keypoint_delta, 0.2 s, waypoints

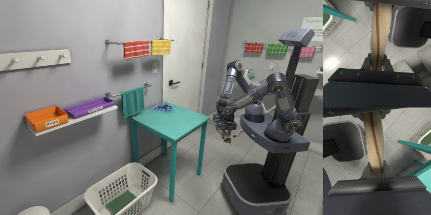R 458 713 1228, 1 100 0, -100 1 -8, 29. L 467 714 1110, 0 100 0, 100 0 8, 30. Base. Camera 796, 0 40 92, 100 -1 0

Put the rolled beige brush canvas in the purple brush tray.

R500500500496500499505499500 L500500500496500498505500499 B506507490
